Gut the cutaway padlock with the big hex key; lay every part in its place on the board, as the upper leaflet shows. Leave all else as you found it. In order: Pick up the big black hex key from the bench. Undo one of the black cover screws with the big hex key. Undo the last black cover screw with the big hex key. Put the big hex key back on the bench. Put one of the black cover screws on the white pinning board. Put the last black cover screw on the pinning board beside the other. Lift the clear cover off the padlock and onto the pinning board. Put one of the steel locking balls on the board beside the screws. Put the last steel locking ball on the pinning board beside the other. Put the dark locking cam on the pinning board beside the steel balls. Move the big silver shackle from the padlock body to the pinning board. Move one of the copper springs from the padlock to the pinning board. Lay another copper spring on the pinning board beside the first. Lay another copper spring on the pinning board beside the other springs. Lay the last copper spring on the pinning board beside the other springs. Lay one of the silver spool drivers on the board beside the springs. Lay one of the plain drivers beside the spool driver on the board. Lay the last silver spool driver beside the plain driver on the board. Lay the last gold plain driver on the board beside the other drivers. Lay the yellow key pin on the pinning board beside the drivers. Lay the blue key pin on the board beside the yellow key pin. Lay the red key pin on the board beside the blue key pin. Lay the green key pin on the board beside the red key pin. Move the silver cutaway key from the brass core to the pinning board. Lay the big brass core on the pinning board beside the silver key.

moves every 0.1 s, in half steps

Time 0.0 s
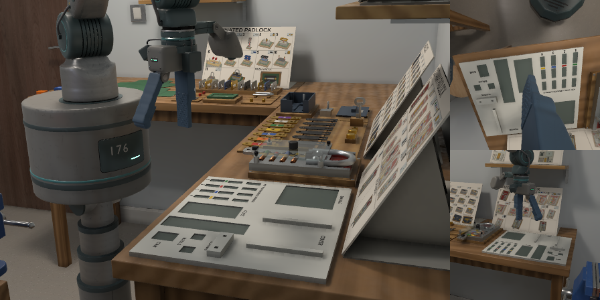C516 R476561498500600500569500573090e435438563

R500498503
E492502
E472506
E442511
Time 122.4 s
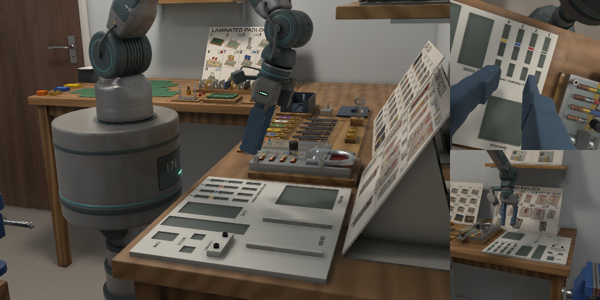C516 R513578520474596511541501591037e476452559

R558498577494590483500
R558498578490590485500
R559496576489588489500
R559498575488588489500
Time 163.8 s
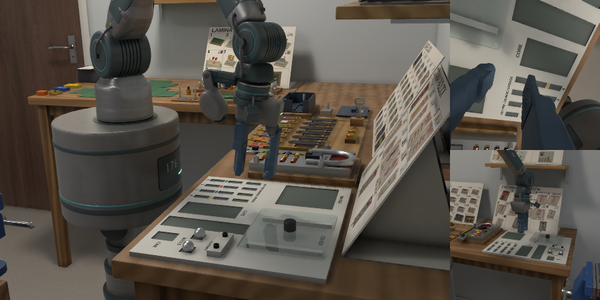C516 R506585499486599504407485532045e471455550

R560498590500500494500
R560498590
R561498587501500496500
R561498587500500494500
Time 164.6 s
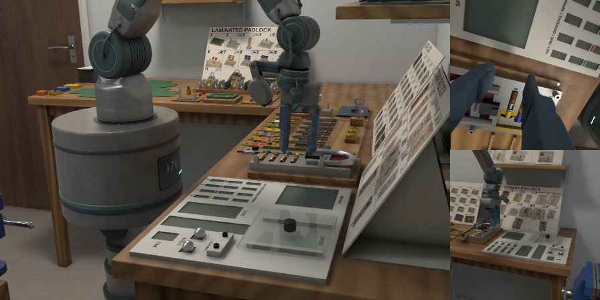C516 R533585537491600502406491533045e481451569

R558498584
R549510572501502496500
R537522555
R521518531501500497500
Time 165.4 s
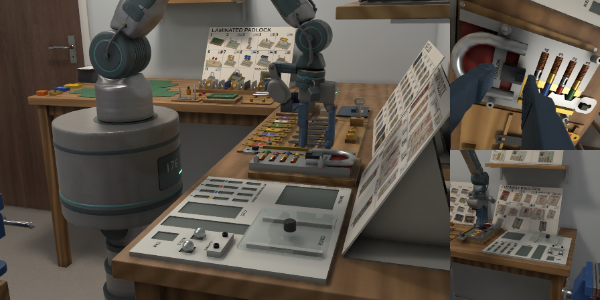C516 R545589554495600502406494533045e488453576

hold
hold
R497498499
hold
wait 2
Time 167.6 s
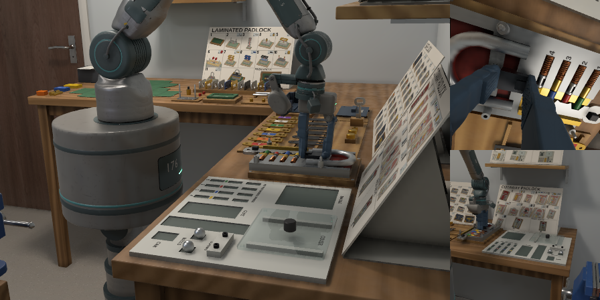C516 R545595553495600502406494533038e491457575

R496486501
R496476501
R496470501
R496474501
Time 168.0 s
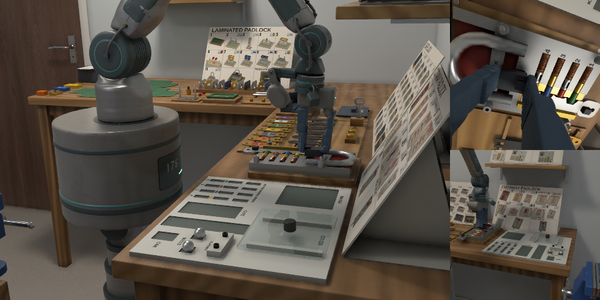C516 R545591554495600502406494533038e489455576

R500482500
hold
hold
hold
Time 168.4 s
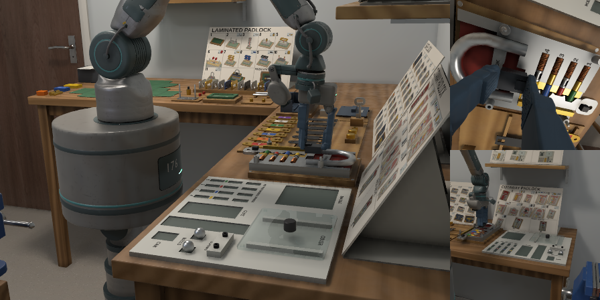C516 R545590553494600502406494533038e488454576

R475484477
R452476453
R438480435
R433494428
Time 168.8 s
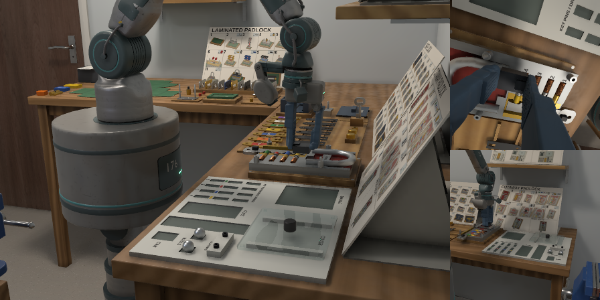C516 R535587543495600502406495533038e482451572

R432498426
R430500427
R428500425
R428500425
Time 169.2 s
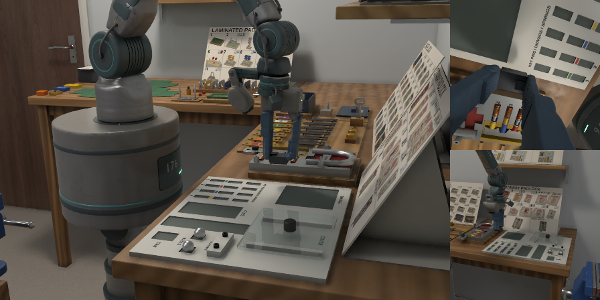C516 R520587526495600503406494533038e475450564

R430498427
R430498427
R430498427
R430498427
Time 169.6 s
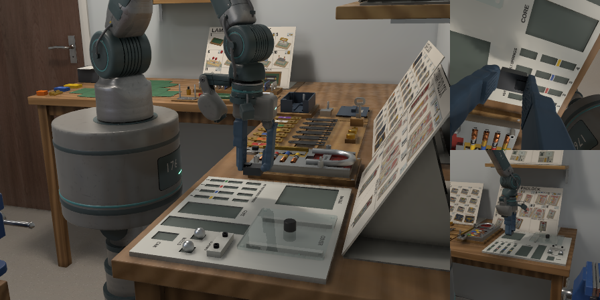C516 R505588510495600503406494533038e468450556

R430500425
R430500427
R430498427
R432498426
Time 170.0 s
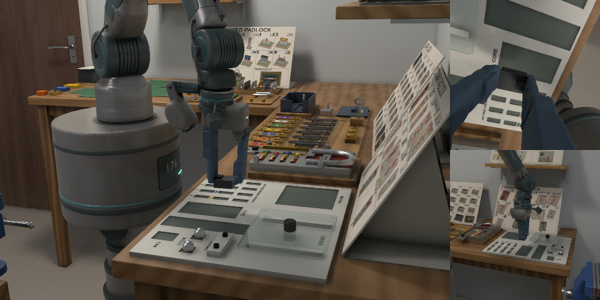C516 R490588493495600503406494533038e461451548

R430498427
R430500427
R430498427
R430500427
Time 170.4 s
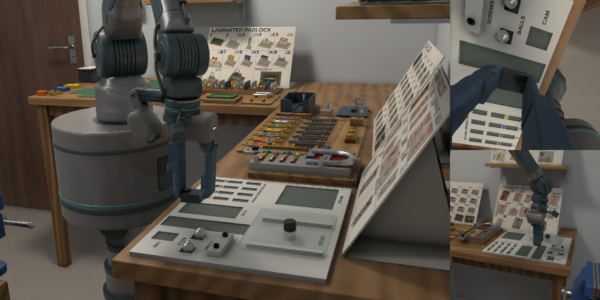C516 R474589477495600503406494533038e454455539

R434506430
R441514438
R461532460
R482546485
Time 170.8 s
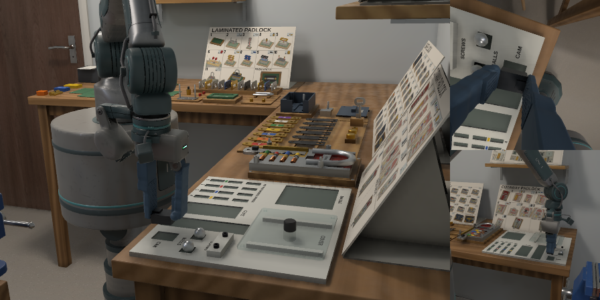C516 R464595466495600503406494533038e449461530

R497532499
R501508502
hold
hold
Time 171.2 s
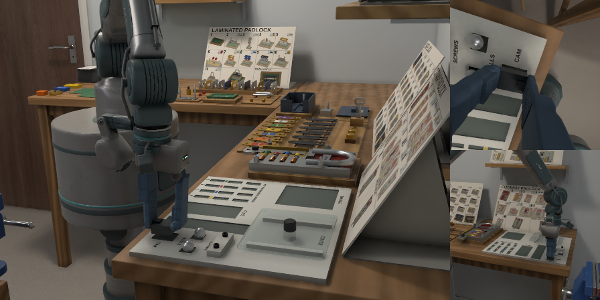C516 R464597465495600502406494533038e449463528

hold
hold
hold
R499496504
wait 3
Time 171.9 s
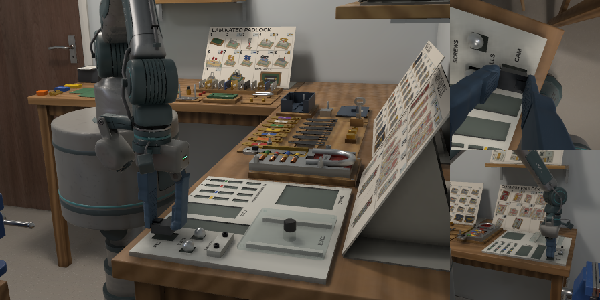C516 R464597466495600502406494533038e449463528

R498500501
R498506501
hold
hold
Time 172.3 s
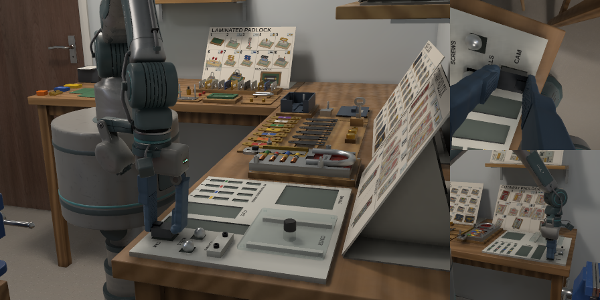C516 R464599465495600502406494533038e450464527

hold
hold
R499504503
R499512503
hold
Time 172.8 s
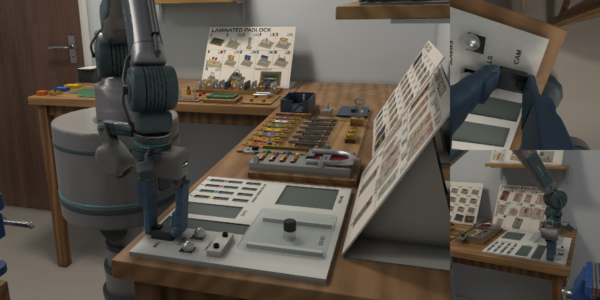C516 R464601466495600502406494533038e450465527

R499500503
hold
hold
R499498503500500500515
R499498503500500500504
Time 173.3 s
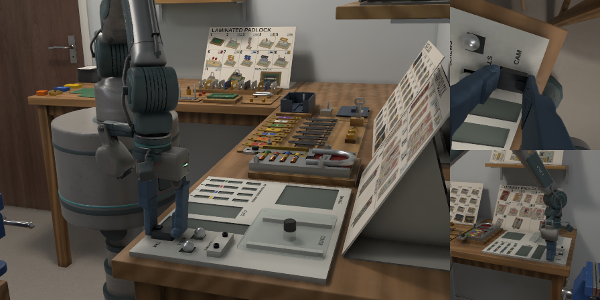C516 R464601466495600502406494533040e450465526

hold
hold
hold
hold
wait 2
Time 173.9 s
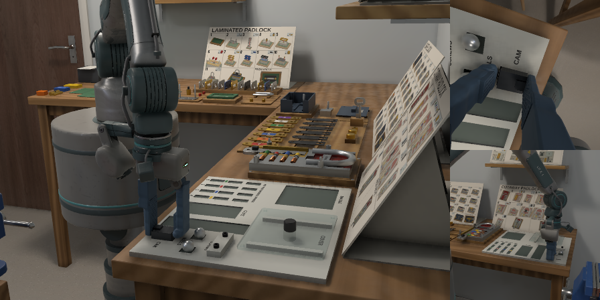C516 R464601466495600502406494533042e450465526

R499494503
R497472503
R497454503
R497464503
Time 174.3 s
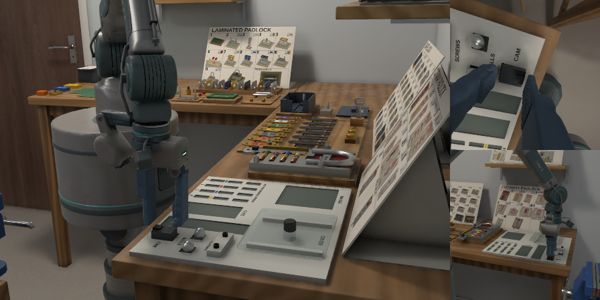C516 R464595466495600502406494533042e449462529

hold
hold
hold
hold
R499494503
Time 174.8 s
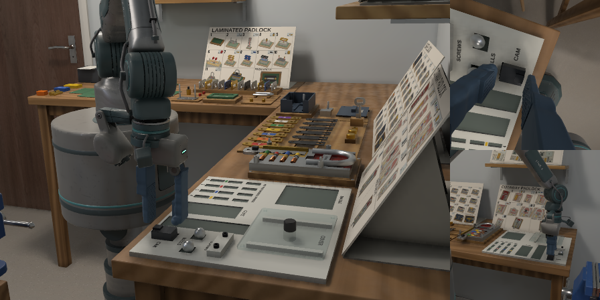C516 R463595466495600502406494533042e449462529

Re501506502
hold
Re499512504
Re499514509
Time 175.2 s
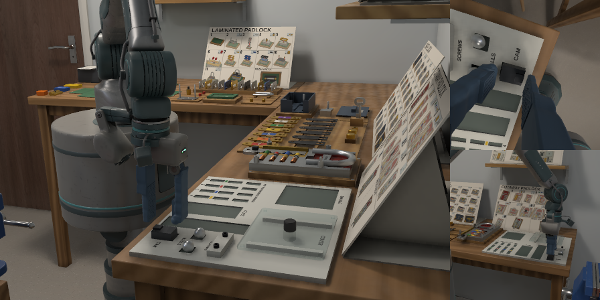C516 R464594465495600502406494533042e449463530

R499498504e497516510
Re497516510
Re498518511
R499496503e496522514
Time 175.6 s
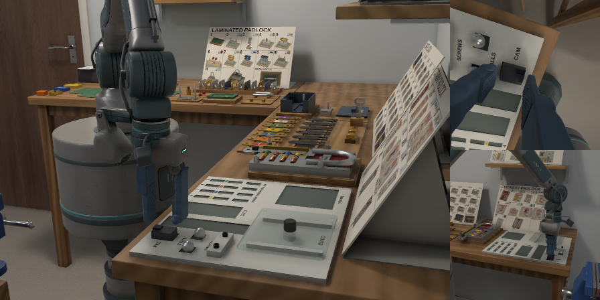C516 R464594466495600502406494533042e448466533

Re496524514
Re496526514
Re496528514
Re497528516
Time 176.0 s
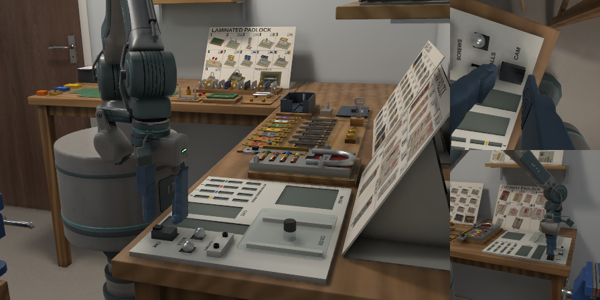C516 R464594466495600502406494533042e447471537

Re496528514
Re496528514
Re496530514
Re496532514
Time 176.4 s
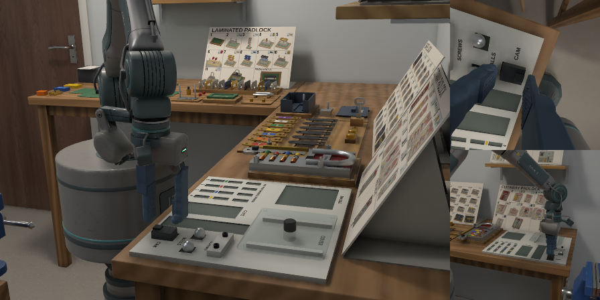C516 R464594466495600502406494533042e446476541

Re496532514
Re496532514
Re496532512
Re498532511
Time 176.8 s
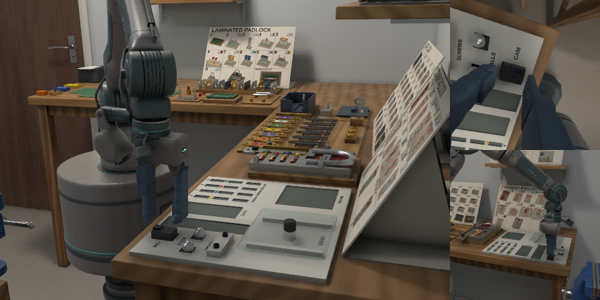C516 R464594466495600502406494533042e444483545

Re498532511
R499498503e498534511
Re498534511
R499498503e499530509
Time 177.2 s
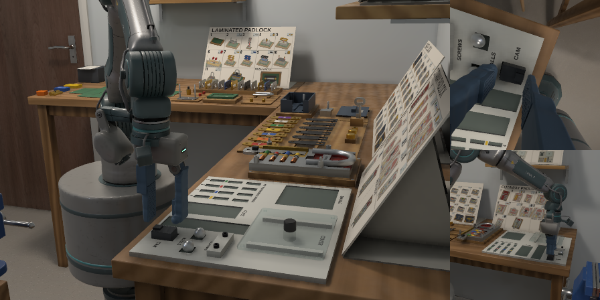C516 R464594466495600502406494533042e444490548

Re499524504
Re499520503
R499498503e499516503
Re500514500
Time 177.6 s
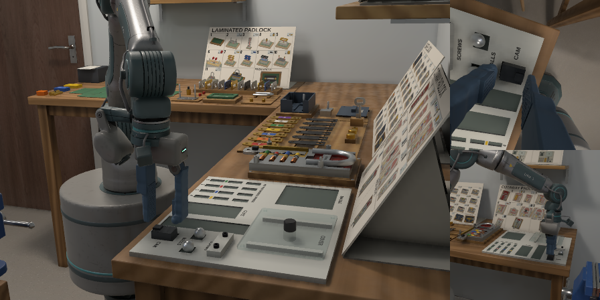C516 R464594466495600502406494533042e443494550

hold
R499500503
hold
hold
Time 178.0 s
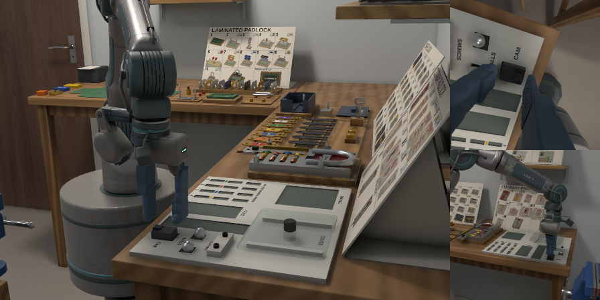C516 R464594466495600502406494533042e443495550

hold
R511470513500500500485
R528446526
R552456546499500498500
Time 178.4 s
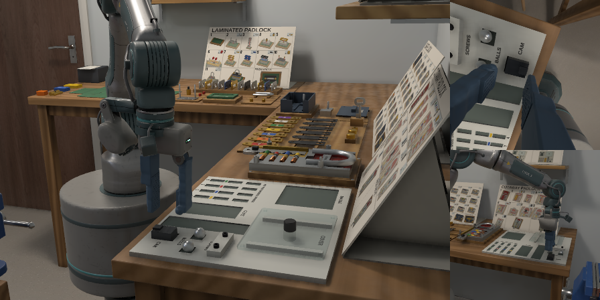C516 R467589468494600502406494533037e443493553

R571484558499500496500
R579498564499500496500
R581498565499500496500
R580498566499500496500
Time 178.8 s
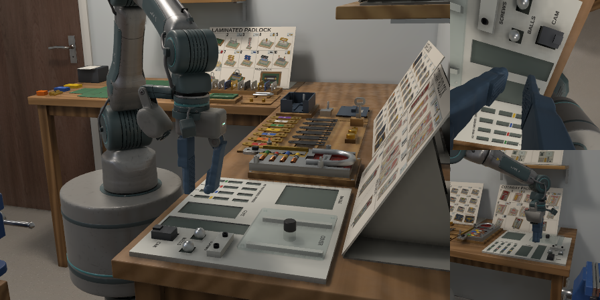C516 R483587481496600501406496533027e447490562

R579498564501500496500
R579498564500500494500
R580498566
R580496566501500496500
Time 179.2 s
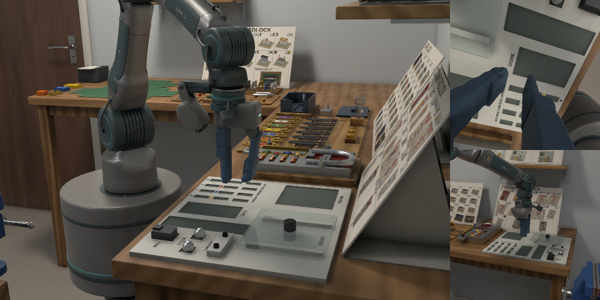C516 R501587495499600500406499533027e451488568

R581496563501500496500
R579498564498500494500
R580498566
R580496566501500496500
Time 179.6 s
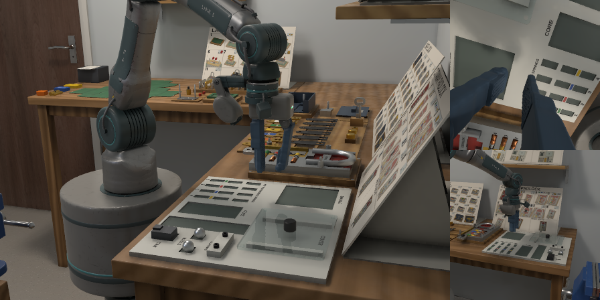C516 R519587508501600498406501533027e455488573

R579498564501498496500
R579498564500500494500
R579496566500500494500
R579498566
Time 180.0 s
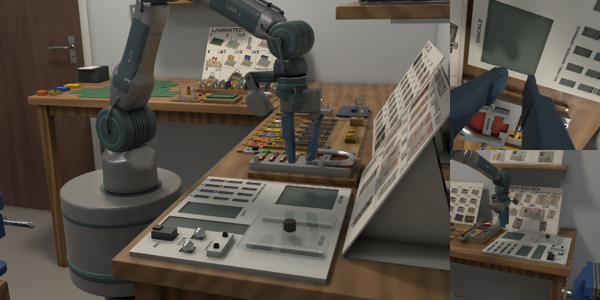C516 R536587522504600498406504533027e461489576

R579498564501500496500
R573500560
R565502556
R560504551500500500500
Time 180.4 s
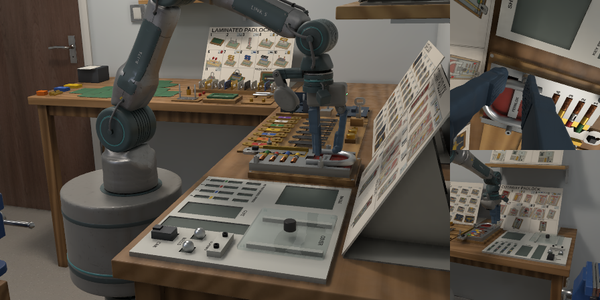C516 R553588535505600498406505533027e469491578

R554506547501500502500
R552506548503500501500
R549506544503498501500
R531502528
